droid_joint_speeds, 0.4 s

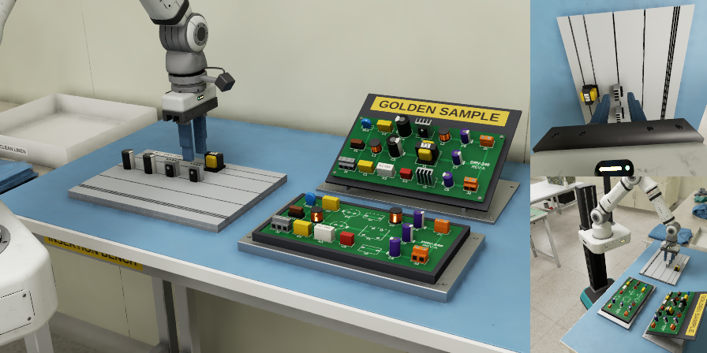R joints -24 39 104 0 37 89, 549 214 78, 0 0 -100, -91 -42 1, 31. Torso joints 569. Base. Camera -53 -915 553, 51 76 -39, 82 -57 -5

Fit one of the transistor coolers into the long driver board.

[-0.02, 0.03, -0.01, -0.02, -0.02, 0.03, 0.72, 0.000, 0.000, 0.000, 0.000]
